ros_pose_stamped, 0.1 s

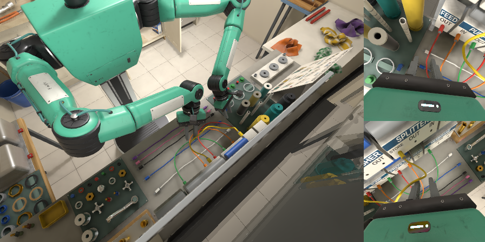R 575 87 253, 42 -31 -85, -46 -88 9, 24. L 568 364 138, 48 14 -87, 28 -96 0, 32. Base. Camera 756 -107 923, -35 28 -89, 63 78 0
right_pose: {position: {x: 0.5745, y: 0.0875, z: 0.2533}, orientation: {x: 0.938, y: -0.216, z: 0.248, w: 0.108}}
right_gripper: {position: 0.0238}
left_pose: {position: {x: 0.5681, y: 0.3643, z: 0.1375}, orientation: {x: -0.956, y: -0.138, z: -0.257, w: 0.036}}
left_gripper: {position: 0.0317}
base: {forward: 0.0000, left: 0.0000, turn_left: 0.000}

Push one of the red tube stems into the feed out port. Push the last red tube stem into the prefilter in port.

right_pose: {position: {x: 0.5702, y: 0.0475, z: 0.2350}, orientation: {x: 0.916, y: -0.295, z: 0.244, w: 0.122}}
left_pose: {position: {x: 0.5546, y: 0.3683, z: 0.1329}, orientation: {x: -0.947, y: -0.189, z: -0.255, w: 0.049}}
